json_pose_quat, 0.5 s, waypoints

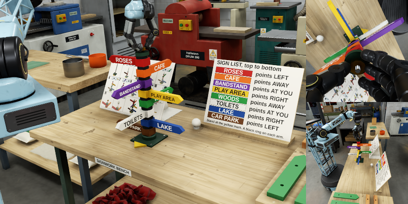R 612 141 420, -3 0 -100, -97 26 3, 24, tips 0 -24 176, 30 15 176, 0 24 179, -30 14 176. Base. Camera -79 -1100 711, 47 81 -36, 85 -53 -7
{"arm": {"position": [0.612, 0.141, 0.420], "rotation": [0.013, 0.609, -0.793, -0.008], "gripper": 0.024, "thumb": [0.000, -0.024, 0.176], "index": [0.030, 0.015, 0.176], "middle": [0.000, 0.024, 0.179], "ring": [-0.030, 0.014, 0.176]}, "base": [0.000, 0.000, 0.000]}

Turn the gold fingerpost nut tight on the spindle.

{"arm": {"position": [0.608, 0.141, 0.419], "rotation": [0.013, 0.650, -0.759, -0.008], "gripper": 0.026, "thumb": [0.000, -0.025, 0.176], "index": [0.030, 0.017, 0.176], "middle": [0.000, 0.025, 0.179], "ring": [-0.030, 0.014, 0.177]}}
